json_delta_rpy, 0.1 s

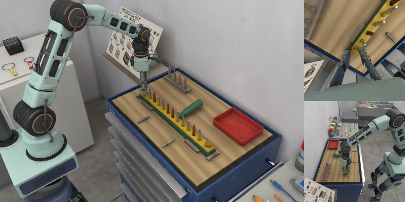R 539 102 77, 0 0 -100, -63 -77 0, 33. Base. Camera -55 -866 905, 43 65 -63, 81 -58 -6

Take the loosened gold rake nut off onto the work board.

{"arm": {"rotation": {"roll": 0.1, "pitch": 0.0, "yaw": -12.9}}}
